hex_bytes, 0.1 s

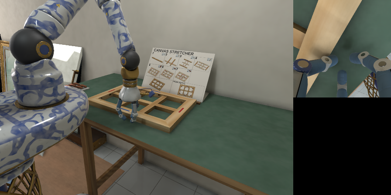R -60 374 674, -1 100 1, -53 0 -85, 26, tips 0 -17 145, 20 11 147, -20 12 147. Base. Camera 404, 1 38 92, 100 -3 0

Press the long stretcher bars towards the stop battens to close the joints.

7FA8307ED800800800B378007D5804800800800800800800800800800
